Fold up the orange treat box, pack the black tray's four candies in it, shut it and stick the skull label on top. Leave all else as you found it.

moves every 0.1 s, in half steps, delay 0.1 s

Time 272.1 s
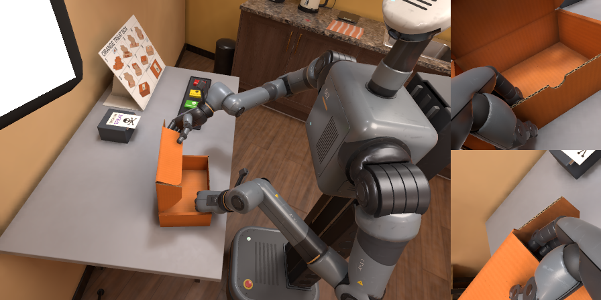C546 R479652400475520405422554532032t518522624i526571625m506571624r485571621e586643485 L511695371507594532600495493000t517462623i524448623m506450623r487452620e601660297

R496514502506502522500
R496516502505502516500
hold
Rt495510498
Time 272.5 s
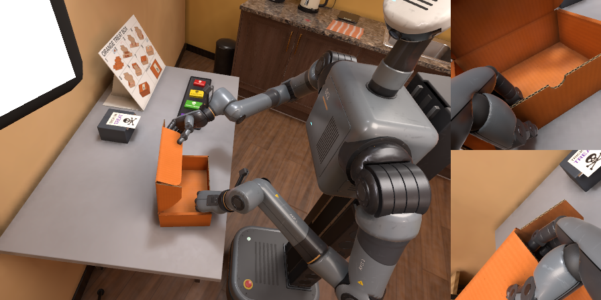C546 R479652400472519406417544533033t520521624i526571625m506571624r485571621e590646483 L511695371507595532600495493000t517462623i524448624m506449623r487452620e601660297

R494512501501500498500
Rt494510498i500501499
Rt493510498m500501500r500501500
R496512505t492504498i501508499m500507500r499507500
R498512509t492497499i502516500m500512500r499512500 L500506500
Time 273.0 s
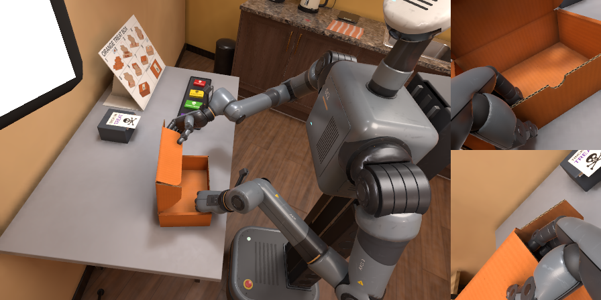C546 R479652400473519406417544533033t520521624i526570624m506571624r485571621e589645483 L511695371507595532600495493000t517462623i524448624m506449623r487452620e601660297

R504512518t491489499i502525499m500516500r499514500 L500510500
R508510529t491481499i503532498m500518500r498517500 L500514500
R508506542504498498500t493475499i503530497m500518500r499516500 L500516500
R511498554510496497500t502477499i502520497m500518500r498519500e510440553 L500518500
